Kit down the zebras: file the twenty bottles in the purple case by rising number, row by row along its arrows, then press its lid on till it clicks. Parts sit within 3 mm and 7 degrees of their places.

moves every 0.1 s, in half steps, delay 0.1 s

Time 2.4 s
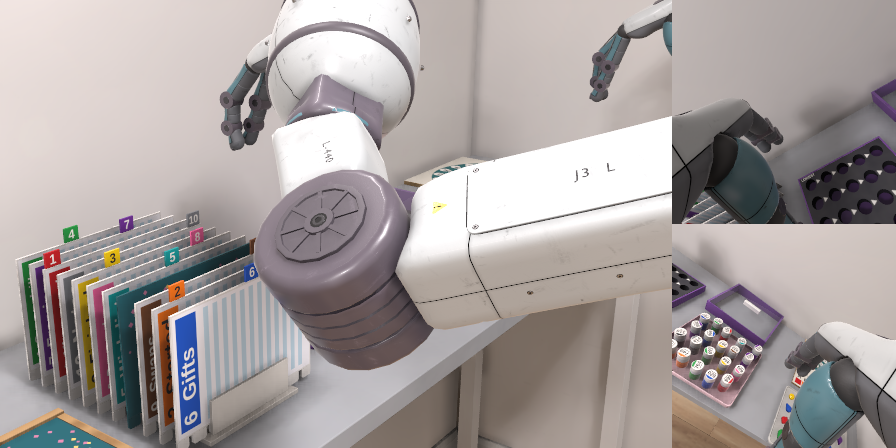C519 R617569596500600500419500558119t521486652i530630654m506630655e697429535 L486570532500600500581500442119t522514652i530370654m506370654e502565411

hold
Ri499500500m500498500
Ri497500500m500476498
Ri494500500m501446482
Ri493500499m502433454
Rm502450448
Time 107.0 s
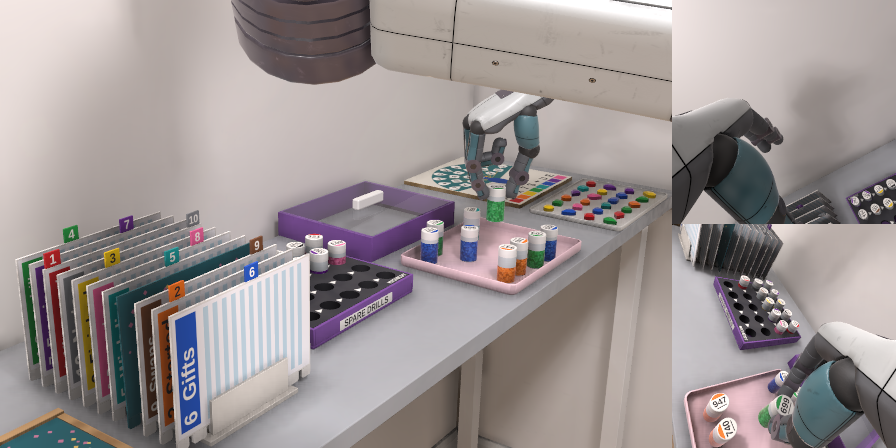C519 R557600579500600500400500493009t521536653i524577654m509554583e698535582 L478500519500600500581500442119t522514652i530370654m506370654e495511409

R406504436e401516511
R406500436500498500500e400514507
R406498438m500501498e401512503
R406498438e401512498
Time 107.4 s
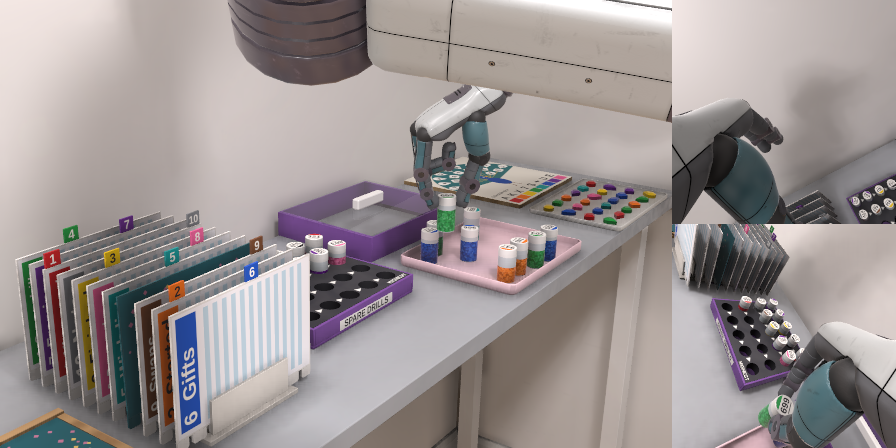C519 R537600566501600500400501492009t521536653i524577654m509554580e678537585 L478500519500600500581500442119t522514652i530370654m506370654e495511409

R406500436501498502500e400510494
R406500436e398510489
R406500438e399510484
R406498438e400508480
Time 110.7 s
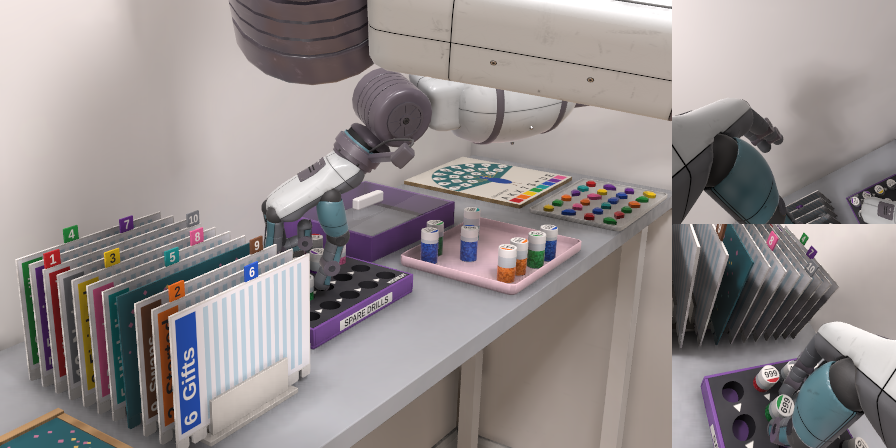C519 R489618535500600500400500490015t521532653i523580654m509555579e624551573 L478500519500600500581500442119t522514652i530370654m506370654e495511409

R500474500t500496500m500498509
R500458500m500499509
R500460500m500501506
R505474503e504480507
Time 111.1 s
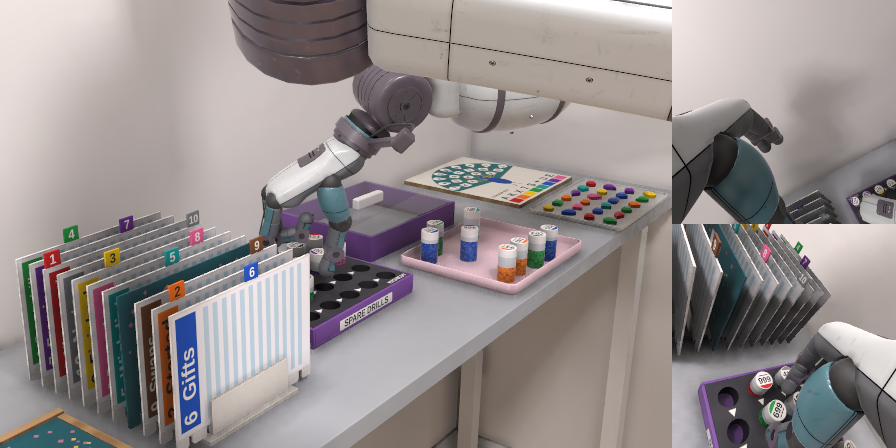C519 R489612535500600500400500490023t521527653i522589655m509553589e624549573 L478500519500600500581500442119t522514652i530370654m506370654e495511409

R532480516
R562476532500502500500m500500502
R584482544500504500500
R593492547499506498500m500500501e591486531
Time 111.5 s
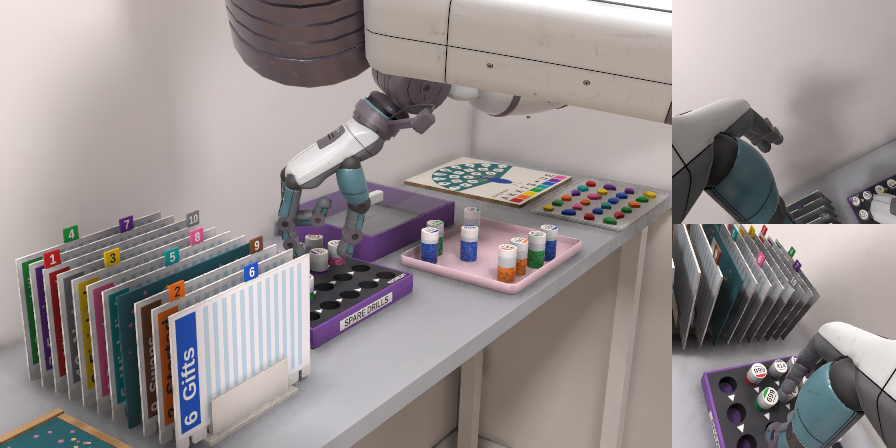C519 R495608538500600500400500491024t521527653i522589655m509554592e631545577 L477500519500600500581500442119t522514652i530370654m506370654e495511409

R596500548499506498500
R594500549
R596502548499504498500
R595502547499506498500e603488515
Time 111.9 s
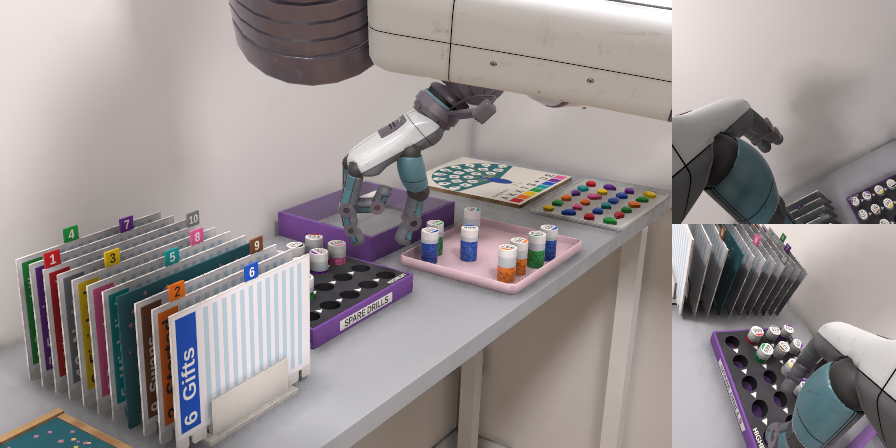C519 R515607548499600500400499495024t521527653i522589655m509554593e651544582 L478500519500600500581500442119t522514652i530370654m506370654e495511409

R595502547499506498500e599486510
R594500549499504498500e598482506
R594500549499504498500e601484501
R595500547500506500500e603484496
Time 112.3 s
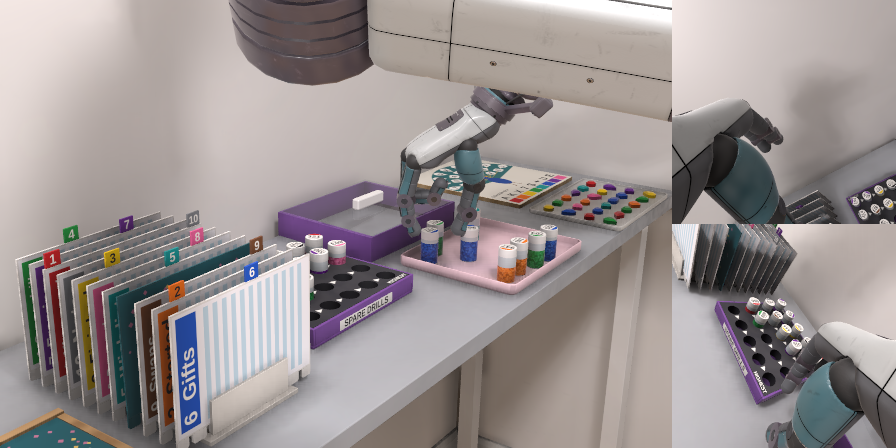C519 R538607559500600501400500499024t521527653i522589655m509554593e673541585 L478500519500600500581500442119t522514652i530370654m506370654e495511409

R595500547e604480492
R595502547498504499500e597480488
R594500549498506499500e597480483
R592504548499506498500e594480480
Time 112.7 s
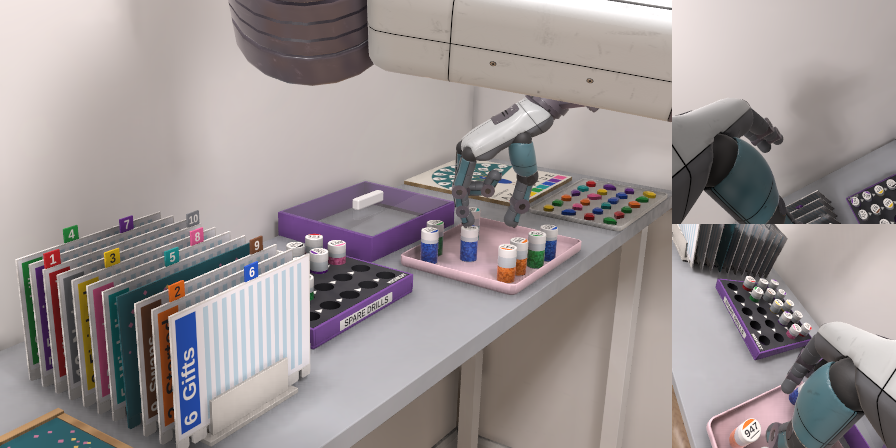C519 R558607569499600500400499502024t521527653i522589655m509554593e695537583 L478500519500600500581500442119t522514652i530370654m506370654e495511409

R586514543499504498500e585482479
R574524538499504498500e567486480
R545520524
R515508508
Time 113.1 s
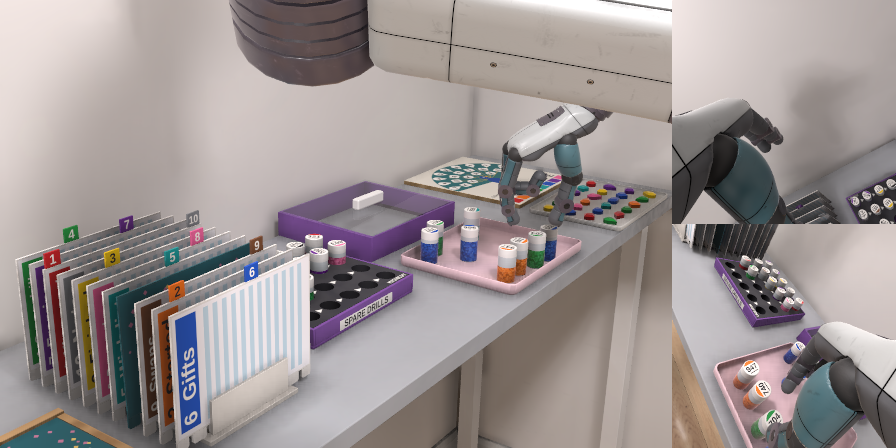C519 R576610577500600500400500506024t521527653i522589655m509554593e712533578 L478500519500600500581500442119t522514652i530370654m506370654e495511409

hold
R498500499
hold
hold
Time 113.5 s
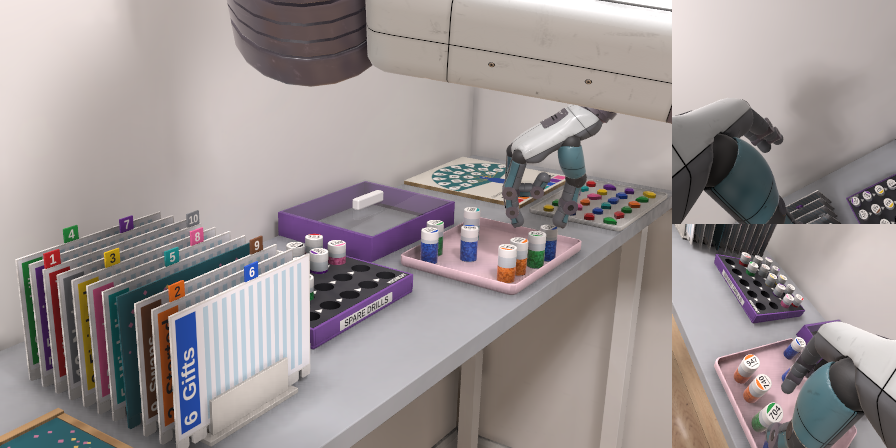C519 R576610577500600500400500506024t521527653i522589655m509554593e714533578 L477500519500600500581500442119t522514652i530370654m506370654e495511409

R500516500t500503500i500497500
R498532501t500504500i500496500
R498538501t500504500i500495500
R499530502t500503500i500495500
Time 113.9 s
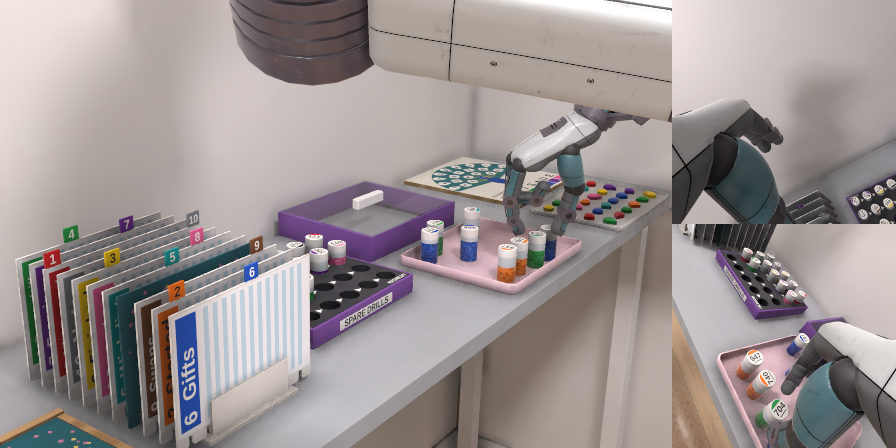C519 R576615578500600500400500506020t521530653i522586655m509554593e713534578 L478500519500600500581500442119t522514652i530370654m506370654e495511409

R500518500t500503500i500495500
Rt500503500i500495500
Rt500503500i500495500
Rt500503500i501495500
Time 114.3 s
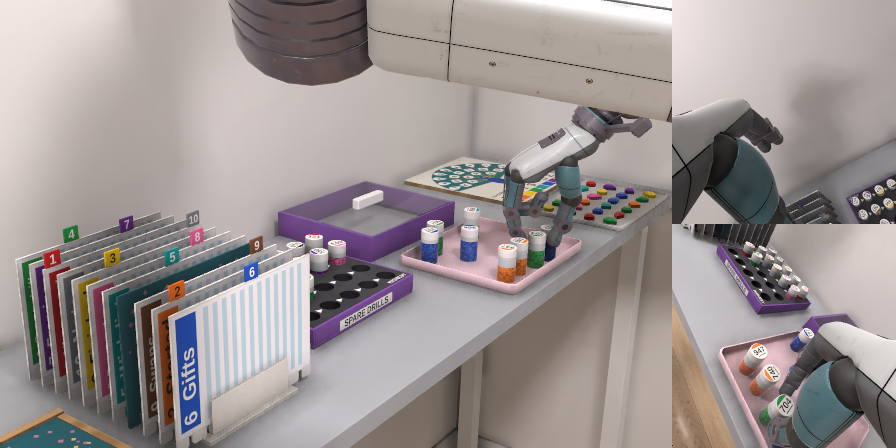C519 R576618578500600500400500506014t521533653i523580655m509554593e712535578 L478500519500600500581500442119t522514652i530370654m506370654e495511409

Rt500504500i501495500
Rt500502499i500497499
Rt501508498i501491497m500500497
Rt501515496i502485495m500499496
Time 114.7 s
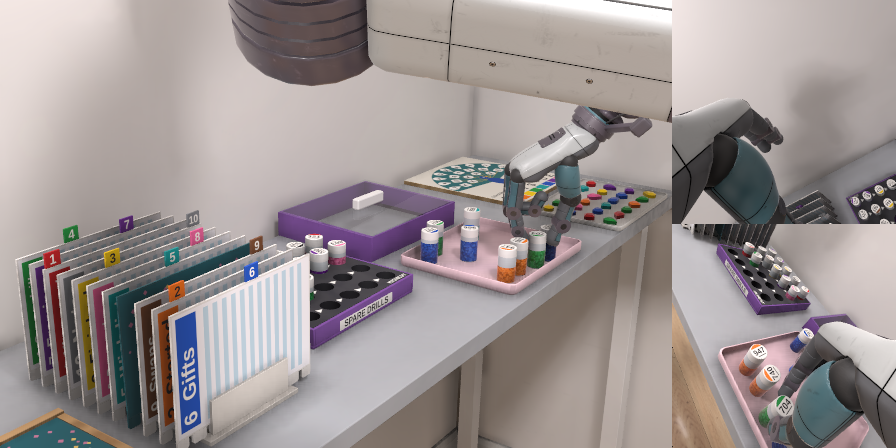C519 R576618578500600500400500506011t521534653i523578655m509554593e712535578 L478500519500600500581500442119t522514652i530370654m506370654e495511409

R500496500t502517496i503484495
R500476500t502517496m500500496
R500454500m500500496
R502434499i502484495m500500496
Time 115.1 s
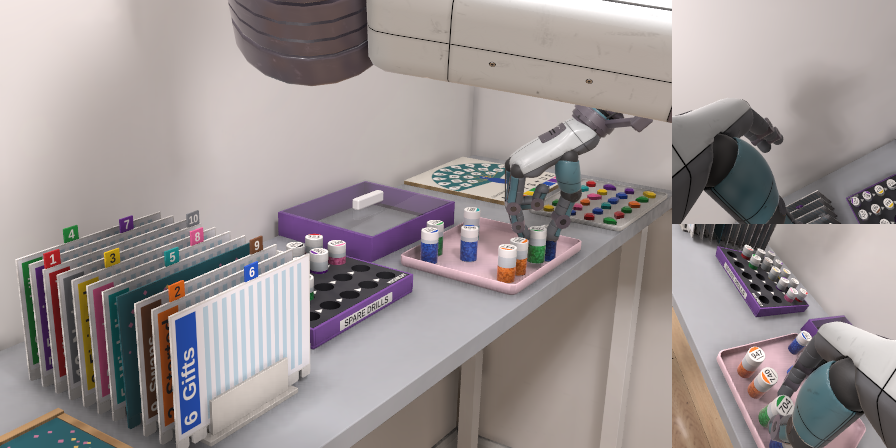C519 R576614578500600500400500506009t522536653i524577654m509554588e713535578 L478500519500600500581500442119t522514652i530370654m506370654e495511409

R497426497m500500496
R467436487500498500500
R435458471500496500500m500500496e439500520
R411482462500494500500
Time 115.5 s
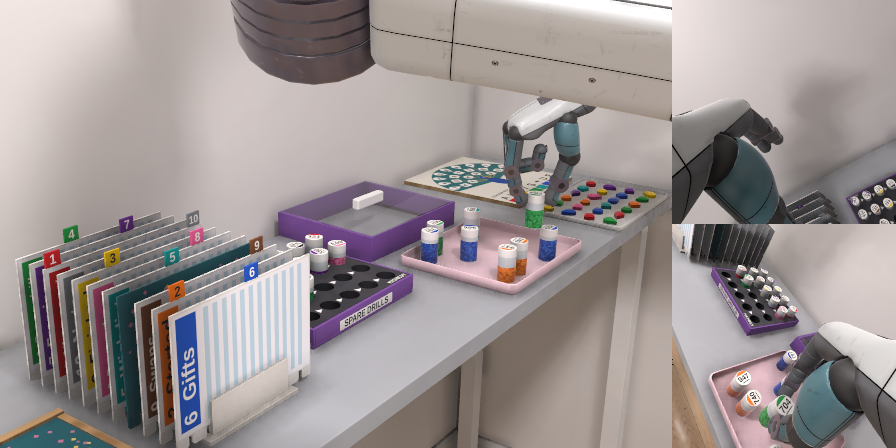C519 R572601576500600500400500505009t522536653i524577654m509554583e713532578 L478500519500600500581500442119t522514652i530370654m506370654e495511409

R402494458500494500500m500501497
R399502457500494500500
R401500455500494500500
R403500456500496500500m500501498e395512511
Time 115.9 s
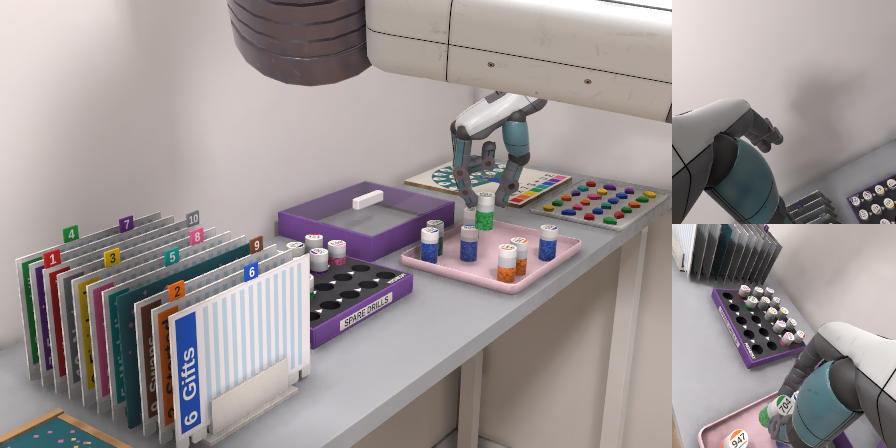C519 R551600567500600500400500501010t522536653i524577654m509555580e693536583 L477500519500600500581500442119t522514652i530370654m506370654e495511409

R401500457501496502500e395508506
R401498457501494502500
R401500455501494502500
R401498457501494502500
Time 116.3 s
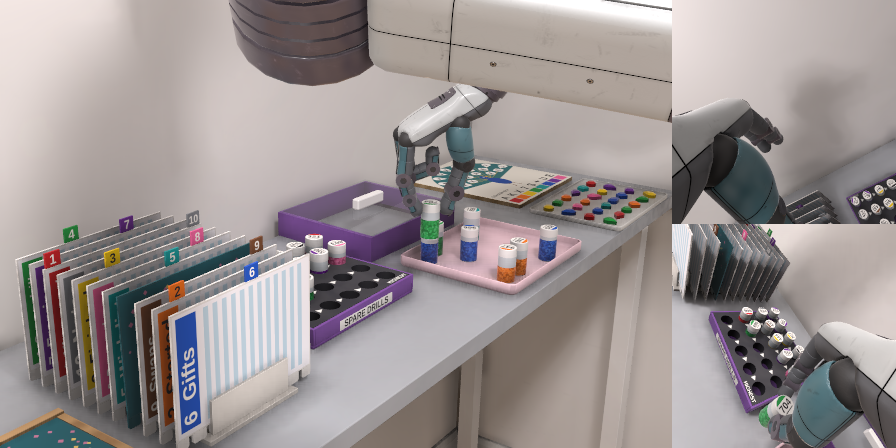C519 R530600558500600499400500497010t522536653i524577654m509556578e671538585 L478500519500600500581500442119t522514652i530370654m506370654e495511409

R401500457502494501500e393508486
R401498457502494501500e394502482
R401502457500496500500e399504478
R409514461500496500500e407512474
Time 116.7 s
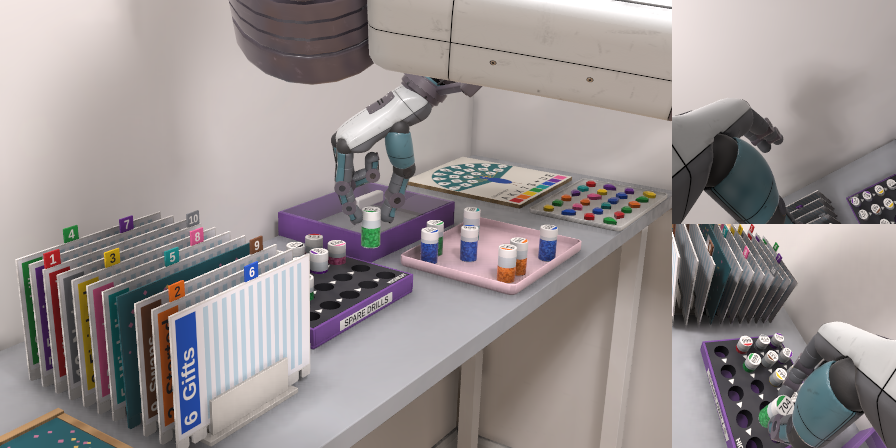C519 R509599549500600500400500492010t522536653i524577654m509556578e648540582 L478500519500600500581500442119t522514652i530370654m506370654e495511409

R423530465501496502500e421518474
R454548480
R486562494
R503544503501500502500
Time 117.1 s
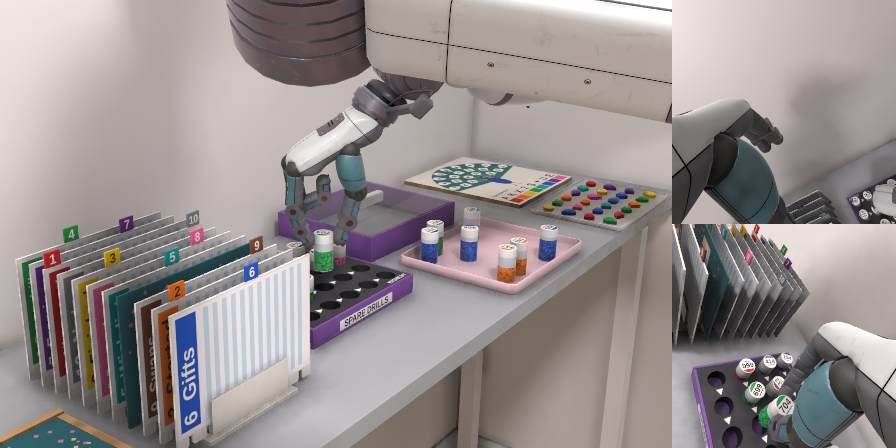C519 R496607543501600500400501490010t522536653i524577654m509556578e631543577 L477500519500600500581500442119t522514652i530370654m506370654e495511409

R504516501
hold
hold
R498506501
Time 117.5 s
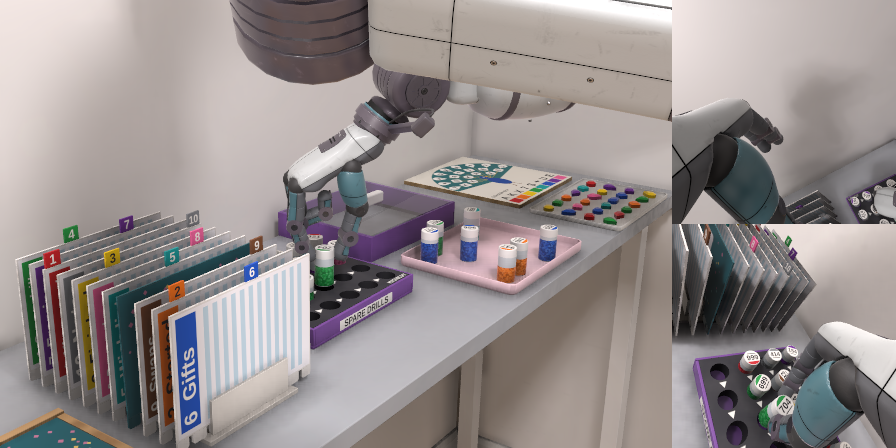C519 R496611543500600500400500490010t522536653i524577654m509556578e632546577 L478500519500600500581500442119t522514652i530370654m506370654e495511409

R499510502
R501514502
R501512502
R500508500
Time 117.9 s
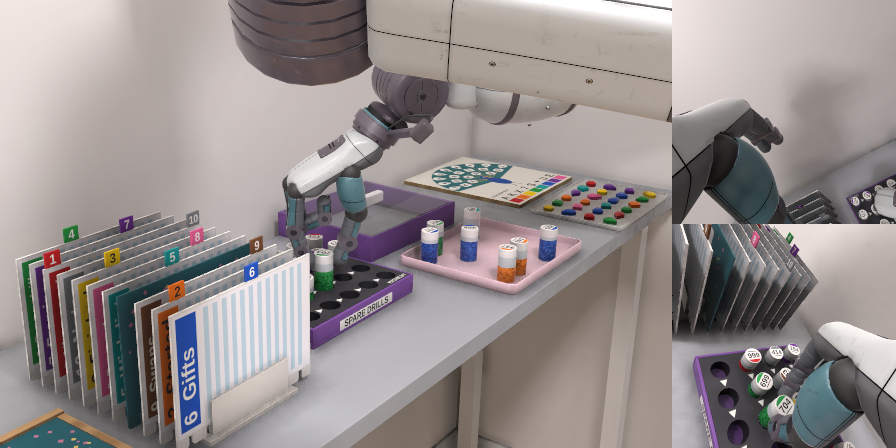C519 R496613543500600500400500490010t522536653i524577654m509556578e632547577 L478500519500600500581500442119t522514652i530370654m506370654e495511409

hold
hold
hold
R500518500t502512497i502488497
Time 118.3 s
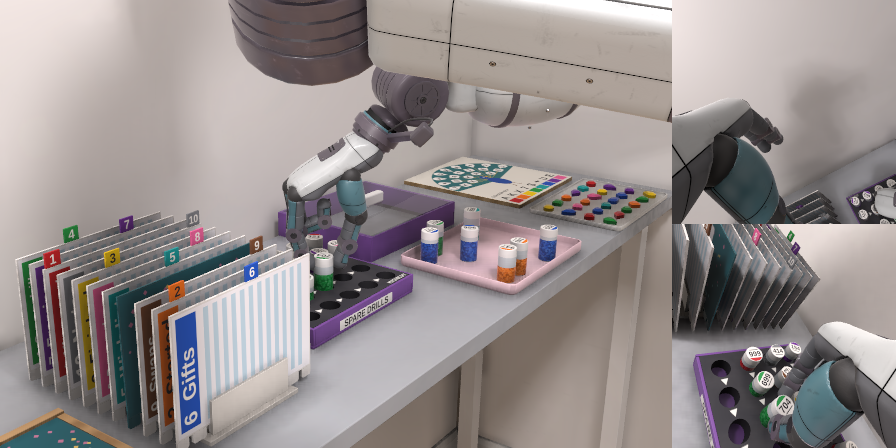C519 R496614543500600500400500490010t522536653i524577654m509556578e632548576 L478500519500600500581500442119t522514652i530370654m506370654e495511409

R500532500t501504499i501496499
R500528500t500499500i500501500
R500510500
R500502500t500499500
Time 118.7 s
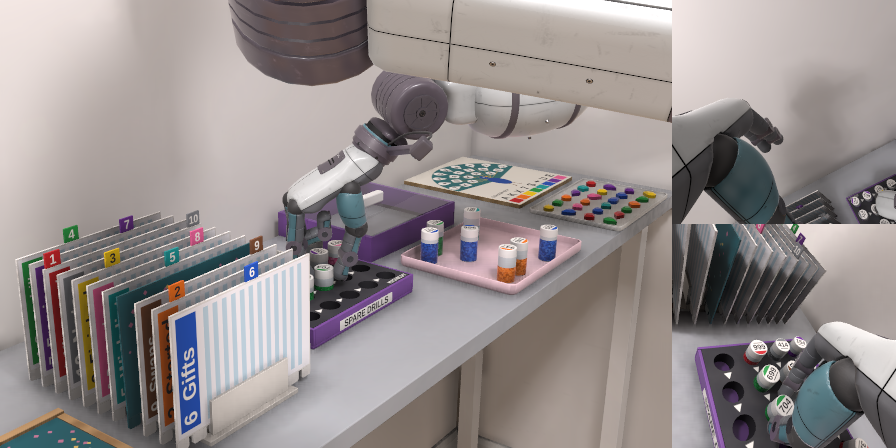C519 R496618543500600500400500490011t522535653i524578655m509556578e632550576 L478500519500600500581500442119t522514652i530370654m506370654e495511409

Ri500501500
R500496500t500497500i500503500
R500492500t500493500i499509500m500499504
R500474500t500492500i499509500m500499507e499480504
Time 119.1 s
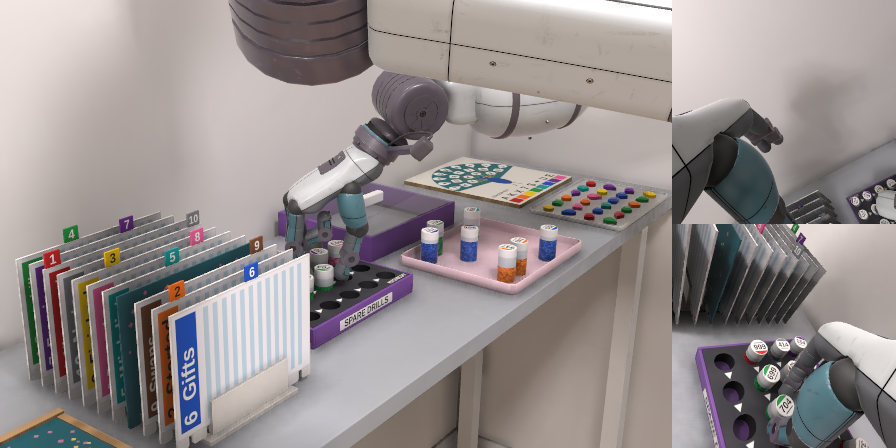C519 R496618543500600500400500490015t522533653i524580655m509556578e632550576 L478500519500600500581500442119t522514652i530370654m506370654e495511409

R500458500t500495500i499507500m500501509
R500460500t500499500m500500508
R507476502m500500507
R533480513500502500500m500499505
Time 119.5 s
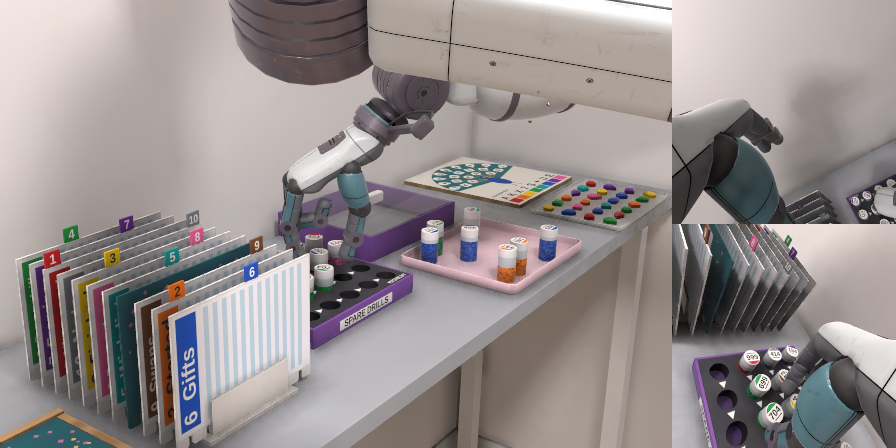C519 R496611543500600500400500490025t521527653i522589655m509555588e632546577 L478500519500600500581500442119t522514652i530370654m506370654e495511409

R564476527500504500500
R591482538500506500500m500500502e592484529
R603494538500506500500e602486526
R606500539499506498500e607488522
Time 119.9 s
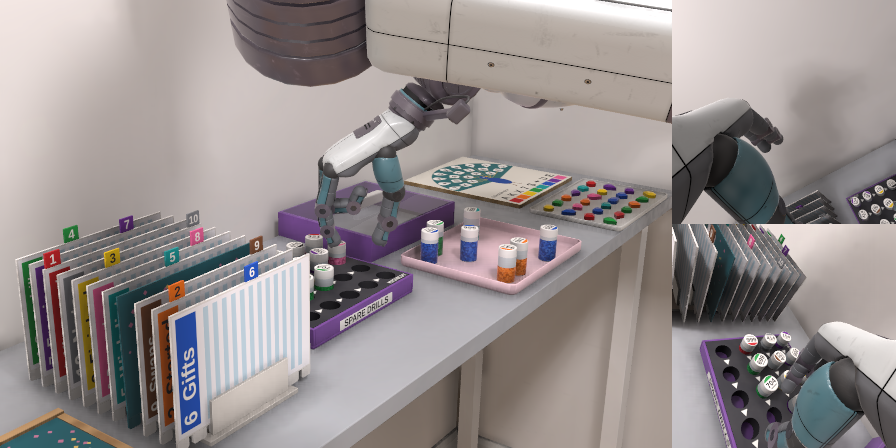C519 R507607548500600501400500493024t522527653i522589655m509554592e644544581 L477500519500600500581500442119t522514652i530370654m506370654e495511409

R601502539498506499500e605490516
R602502540498506499500e608488511
R602500540499506498500e606486506
R604500540499506498500e607484501
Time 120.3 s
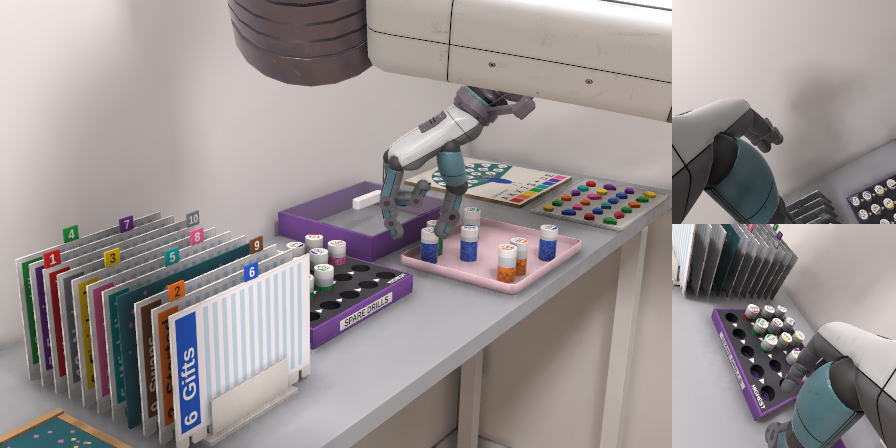C519 R532607557499600500400499498024t522527653i522589655m509554593e667542584 L477500519500600500581500442119t522514652i530370654m506370654e495511409

R604502540499506498500e608482497
R604502540499506498500e606482491
R599502539499506498500e607480487
R593514537499506498500e591486483
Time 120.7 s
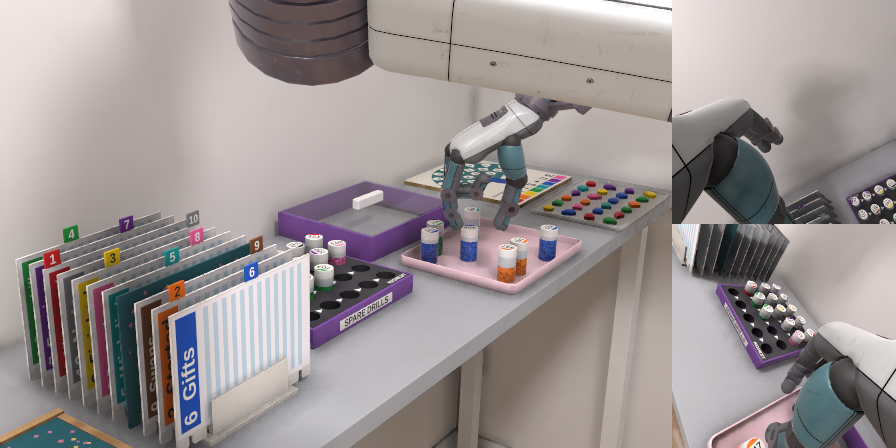C519 R551607564499600500400499502024t522527653i522589655m509554593e690538584 L478500519500600500581500442119t522514652i530370654m506370654e495511409

R580524530499506498500e578488483
R548520519
R517508507
hold
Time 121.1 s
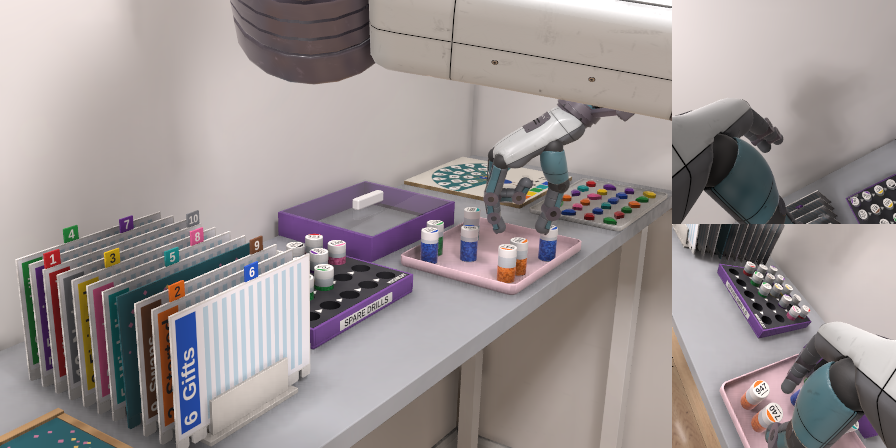C519 R568611570500600500400500506024t522527653i522589655m509554593e706536580 L478500519500600500581500442119t522514652i530370654m506370654e495511409

R498500501500500500500
hold
hold
R500516500t500501500i500498500
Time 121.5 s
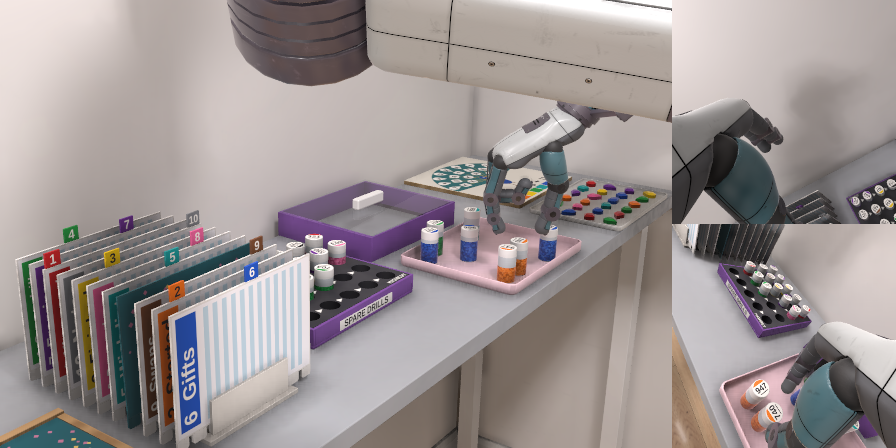C519 R568611570500600500400500506024t522527653i522589655m509554593e706536580 L477500519500600500581500442119t522514652i530370654m506370654e495511409

R498532501t500505500i500495500
R498536501i500495500
R498530501i501495500
R500518500t500503500i501495500
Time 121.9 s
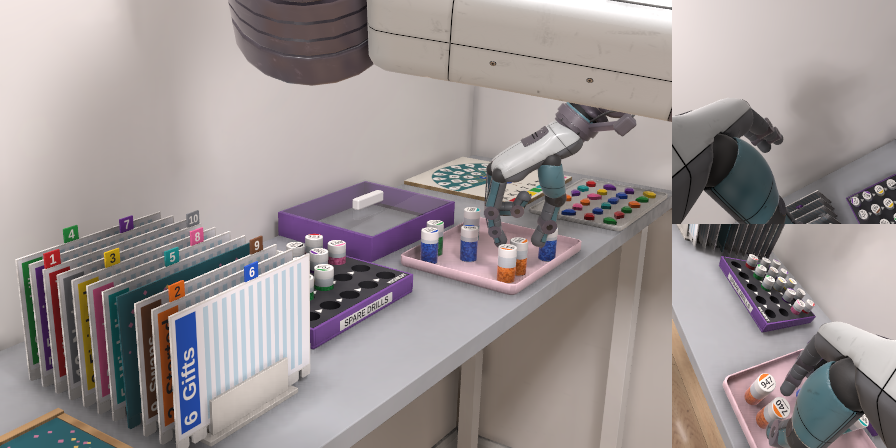C519 R568616571500600500400500506018t522531653i523585655m509554593e705537580 L478500519500600500581500442119t522514652i530370654m506370654e495511409

Rt500503500i501495500
R500500500t500504500i500495500
Rt499504500i500495500
Rt499504500i500495500
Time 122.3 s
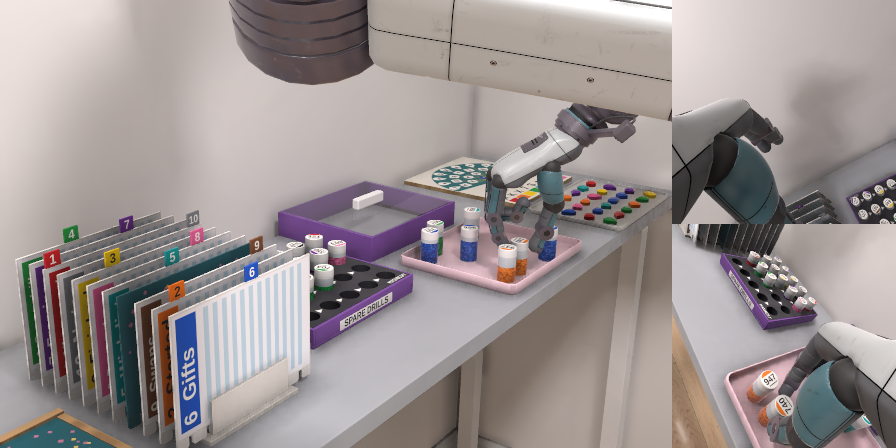C519 R568618571500600500400500506012t522534653i523579655m509554593e705538580 L478500519500600500581500442119t522514652i530370654m506370654e495511409

Rt500503499i500496499
R500496500t501509498i501490497m500500496
R500478500t502516495i503484494
R500454500t502517495m500499496
